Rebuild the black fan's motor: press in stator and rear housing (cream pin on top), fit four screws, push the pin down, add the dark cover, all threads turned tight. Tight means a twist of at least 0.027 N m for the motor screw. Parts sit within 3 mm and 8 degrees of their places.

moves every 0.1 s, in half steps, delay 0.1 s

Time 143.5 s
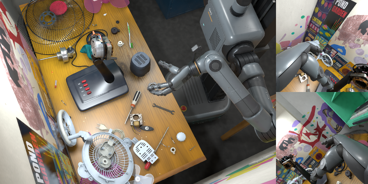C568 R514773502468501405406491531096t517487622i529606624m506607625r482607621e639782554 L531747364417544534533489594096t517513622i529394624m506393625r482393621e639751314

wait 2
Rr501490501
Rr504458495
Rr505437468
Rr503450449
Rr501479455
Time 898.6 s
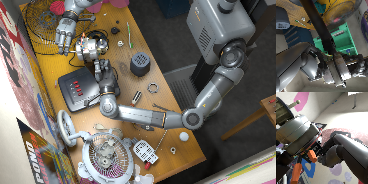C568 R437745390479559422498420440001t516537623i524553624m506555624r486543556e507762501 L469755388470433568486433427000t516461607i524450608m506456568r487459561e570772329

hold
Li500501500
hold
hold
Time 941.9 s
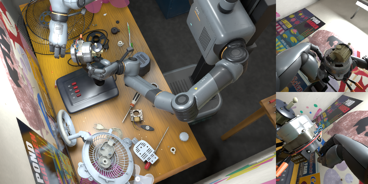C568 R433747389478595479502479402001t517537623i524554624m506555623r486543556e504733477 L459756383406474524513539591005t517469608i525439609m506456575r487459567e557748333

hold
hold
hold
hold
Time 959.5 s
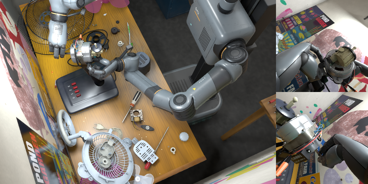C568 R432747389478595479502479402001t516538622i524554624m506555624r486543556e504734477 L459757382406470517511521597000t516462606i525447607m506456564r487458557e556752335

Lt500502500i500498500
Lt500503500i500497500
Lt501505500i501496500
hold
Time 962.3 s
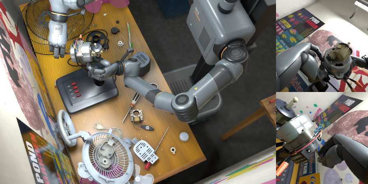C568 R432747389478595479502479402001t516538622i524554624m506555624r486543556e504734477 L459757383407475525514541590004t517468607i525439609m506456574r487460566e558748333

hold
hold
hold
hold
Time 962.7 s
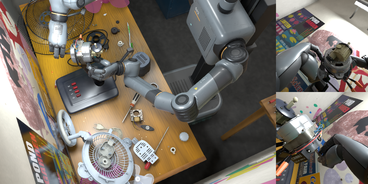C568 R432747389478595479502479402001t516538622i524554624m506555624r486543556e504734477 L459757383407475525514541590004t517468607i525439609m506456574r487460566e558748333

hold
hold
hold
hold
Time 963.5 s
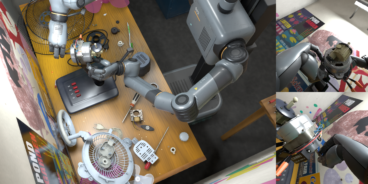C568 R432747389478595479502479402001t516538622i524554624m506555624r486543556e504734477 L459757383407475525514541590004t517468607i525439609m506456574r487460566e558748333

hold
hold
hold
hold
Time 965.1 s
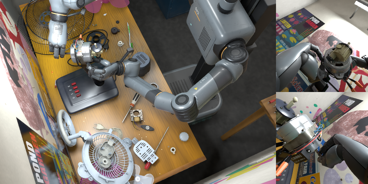C568 R432747389478595479502479402001t517538622i524554624m506555624r486543556e504734477 L459757383407475525514541590004t517468607i525439609m506456574r487460566e558748333

hold
hold
hold
L499498497484502500500t500497500i500504499
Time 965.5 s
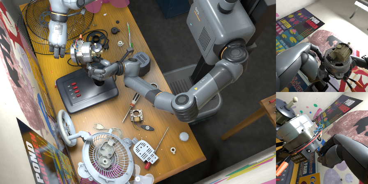C568 R432747389478595479502479402001t517538622i524554624m506555624r486543556e504734477 L459757383407475525514541590004t517468607i525439609m506456574r487460566e558748333

L498498496471504498500t500495500i500505499
L498496496475504499500i500505500
L498498499486502501500t500497500i500504500
L498498499493500500500t500502500i500504501
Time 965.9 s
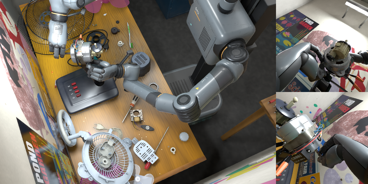C568 R432747389478595479502479402001t517537623i524554624m506555624r486543556e504734477 L459756382407480531516554583000t517464608i525445608m506456574r487460566e559744331

Lt500501500i500500501
R503498499 L499500502t501491495i499507495m500500499r500500499
Lt503480489i499514489m500500497r500500497
Lt505475484i499520483
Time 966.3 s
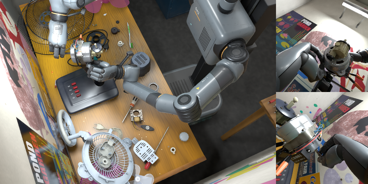C568 R432747389478595479502479402001t517538622i524554624m506555624r486543556e504734477 L459756382407480531515556581000t517463606i524448607m506456574r487460566e559744331

Lt505480488i499517488m500500497r500500497
Lt505478486i498519486m500500497r500500497
Lm500500497
Lt506476485i499521485m500500497r500500497
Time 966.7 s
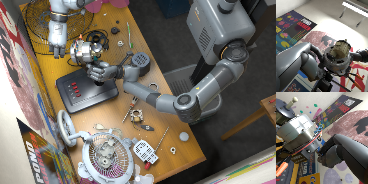C568 R432747389478595479502479402001t517537623i524554624m506555624r486543556e504734477 L459757382407480531516556582000t516462607i524448607m506456570r487459561e559744331

Lt506476484m500500497
Li499521484m500500497r500499497
L498500503
Li498521483m500500497r500499498
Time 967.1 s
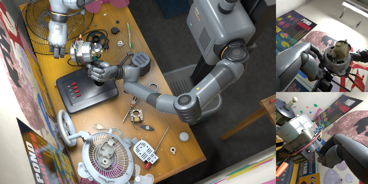C568 R432747389478595479502479402001t517537622i524554624m506555624r486543556e504734477 L459757382407480532516556582000t516462607i524448608m506456566r487459558e559744331

L498502503500500500500
L498504503
L500504504
L500506504
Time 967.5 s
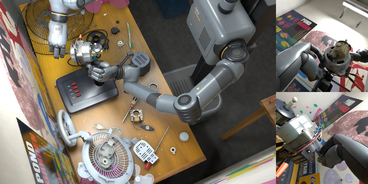C568 R432747389478595479502479402001t517538622i524554624m506555624r486543556e504734477 L459757382407480532516556582000t517462607i524448608m506456563r487458557e559744331

hold
hold
L499510509t506481487i498520484m500499500r500499500
Lt506484489i499518487
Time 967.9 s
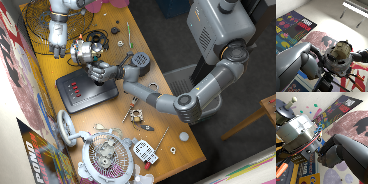C568 R433747389478595479502479402001t517537623i524554624m506555624r486543556e504734477 L459756381407480531515556582000t515455605i524450607m506456563r487458557e559744331

L499512509t506487492i499516489m500499501
Lt506492495i499514490m500500502r500500501
L498514511t505495497i499512492m500500502r500501502
Rt504528487 Lt504497499i499510494m500501503r500501503
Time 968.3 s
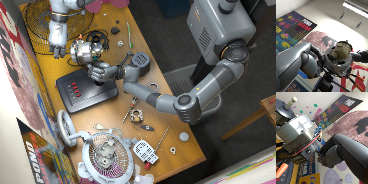C568 R433747389478595479502479402001t517537623i524554624m506555624r486543556e504734477 L459756381407480531515556582000t514452604i524451608m506455565r486457557e559744331

Lt504500500i499507496m500501503
R498500503 L498500503500500500500t504502501i500505498m500501503r500501503
Lm500500503r500501503
Lt503501500i500504498m500500503
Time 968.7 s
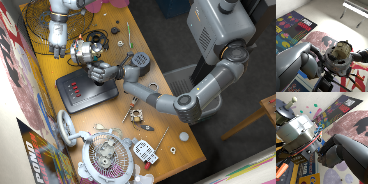C568 R432747389478595479502479402001t517538622i524554624m506555624r486543556e504734477 L459757381407480531515555582000t515456606i524450609m506456568r487459561e559744331

R501500503 Lr500500502
Li500503498
Lt502501500i500502499
L498504508t502502500i500501499m500500499r500500499
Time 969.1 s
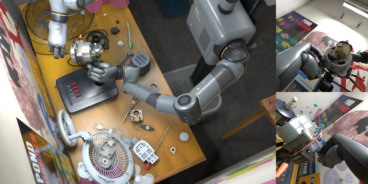C568 R432747389478595479502479402001t517538622i524554624m506555624r486543556e504734477 L459756381407479531515555582000t515457606i524450608m506456571r487459563e559744331

L496512514498502499500
L494516517499502497500i500501499r500500498
L493514515m500500499
Lt501498499i500506497r500499500
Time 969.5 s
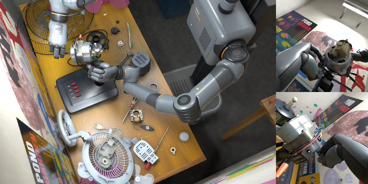C568 R432747389477595479502479402001t516537622i524554624m506555624r486543556e504734477 L459758382407479531515555582000t516459606i525446609m506456570r487459562e559745332

Lt501497499i499508497m500500501r500500501
Lt501496499i499509496m500500501
Lt501496499i499510496
Lt500499500i499508497m500500497r500499497
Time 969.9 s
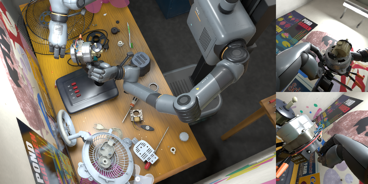C568 R432747389477595479502479402001t516537622i524554624m506555624r486543556e504734477 L459758382407479531515555582000t517457606i525446609m506456570r487459562e559745332

Lt500501501i499506498r500499498
Lm500500498r500500499
hold
Lm500500501
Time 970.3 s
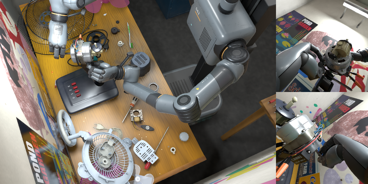C568 R432747389477595479502479402001t516537622i524554624m506555624r486543556e504734477 L459758382407479531515555582000t516458607i525446610m506456568r487459560e559745332

Lt502492496i499513493r500500501
Lt503491495i499515492
Lt502494497i499513493m500499498r500499498
Lt501499500i499508497m500500497
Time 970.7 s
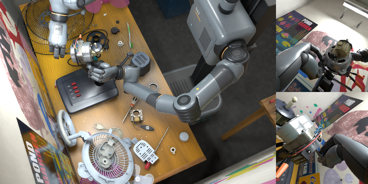C568 R432747389477595479502479402001t516537622i524554624m506555624r486543556e504734477 L459758382407479531515555582000t517456606i524447609m506456568r487459561e559745332

Lt501501500i500506498m500500497r500499497
Lm500500499r500500499
Lm500500502r500501501
Lr500501502
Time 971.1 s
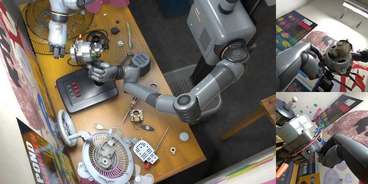C568 R432747389477595479502479402001t516538622i524554624m506555624r486543556e504734477 L459758382407479531515555582000t517458607i524446610m506456565r487458558e559745332

Lm500500502
Lr500500501
Lt501499500m500500501r500500501
hold
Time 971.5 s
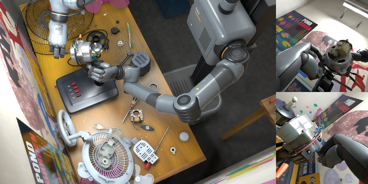C568 R432747389477595479502479402001t516538622i524554624m506555624r486543556e504734477 L459758382407479531515555582000t517458607i524446610m506456568r487459560e559745332

hold
hold
hold
hold
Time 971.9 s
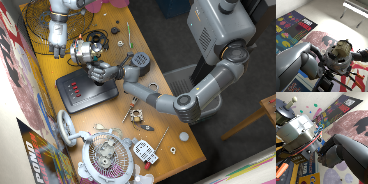C568 R432747389477595479502479402001t516538622i524554624m506555624r486543556e504734477 L459758382407479531515555582000t517458607i524446610m506456568r487459561e559745332

hold
hold
hold
hold
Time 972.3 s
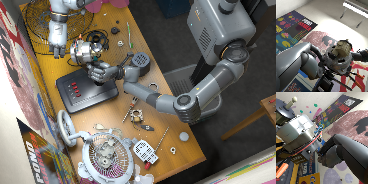C568 R432747389477595479502479402001t516538622i524554624m506555624r486543556e504734477 L459758382407479531515555582000t517458607i524446610m506456568r487459561e559745332

hold
hold
hold
hold
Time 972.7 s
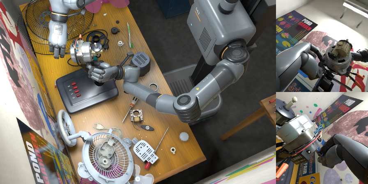C568 R432747389477595479502479402001t516538622i524554624m506555624r486543556e504734477 L459758382407479531515555582000t517458607i524446610m506456568r487459561e559745332

hold
hold
hold
hold
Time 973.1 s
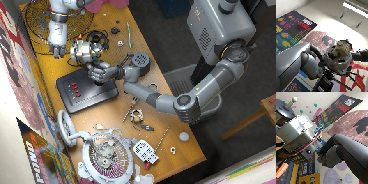C568 R432747389477595479502479402001t516537622i524554624m506555624r486543556e504734477 L459758382407479531515555582000t517458607i524446610m506456568r487459561e559745332

hold
hold
hold
hold
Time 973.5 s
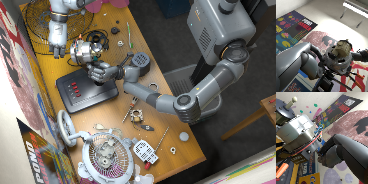C568 R432747389477595479502479402001t516537622i524554624m506555624r486543556e504734477 L459758382407479531515555582000t517458607i524446610m506456568r487459561e559745332

hold
hold
hold
hold
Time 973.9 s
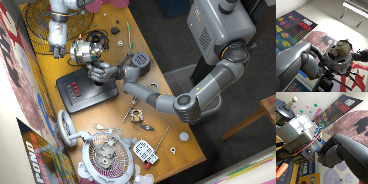C568 R432747389477595479502479402001t516537622i524554624m506555624r486543556e504734477 L459758382407479531515555582000t517458607i524446610m506456568r487459561e559745332

hold
hold
hold
hold
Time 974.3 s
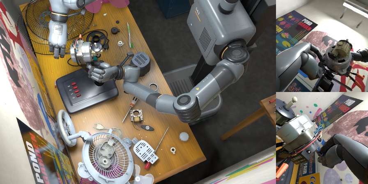C568 R432747389477595479502479402001t516537622i524554624m506555624r486543556e504734477 L459758382407479531515555582000t517458607i524446610m506456568r487459561e559745332

hold
hold
hold
hold
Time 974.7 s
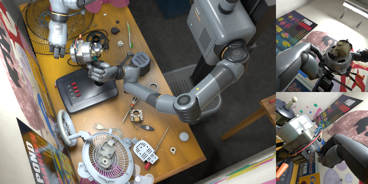C568 R432747389477595479502479402001t516537622i524554624m506555624r486543556e504734477 L459758382407479531515555582000t517458607i524446610m506456568r487459561e559745332

hold
hold
hold
hold
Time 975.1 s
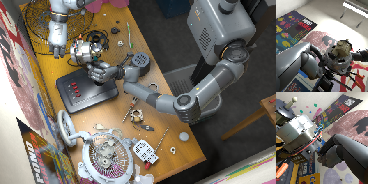C568 R432747389477595479502479402001t516538622i524554624m506555624r486543556e504734477 L459758382407479531515555582000t517458607i524446610m506456568r487459561e559745332

hold
hold
Rt505527487m500485492
hold
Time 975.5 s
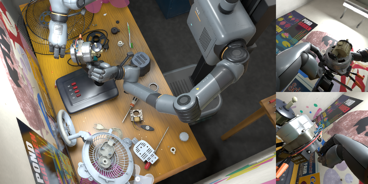C568 R432747389477595479502479402001t516537622i524554624m506555624r486543556e504734477 L459758382407479531515555582000t517458607i524446610m506456568r487459561e559745332

hold
hold
L496506507
L500506504t500501500i500505498m500500501r500500501
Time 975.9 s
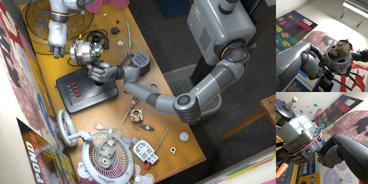C568 R432747389477595479502479402001t517537622i524554624m506555624r486543556e504734477 L459758382407479531515555582000t517458607i524446610m506456568r487459561e559745331

L500506504t500505500i500499498m500500504r500501503
L500506504498500499500t500509501i501494499m500500506r500501505
Lt500509501i501493499r500501505
R500500500 L502500501i501495499
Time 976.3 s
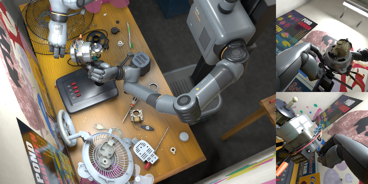C568 R432747389478595479502479402000t517538622i524554624m506555624r486543556e504734477 L459759382407481532516556581000t517464607i525442609m506456573r487460565e559745331

R501500498500500500500 L504500498i500497499r500500501
Li500499500
hold
R501500498 Li500501501
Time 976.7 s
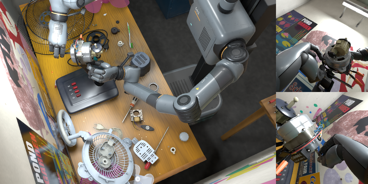C568 R432747389478595479502479402000t517537622i524554624m506555623r486543556e504734477 L460759382407481532516556581005t517468608i525438609m506456575r487460567e559745331

L500500500i500501500
L498502499
hold
L500500500
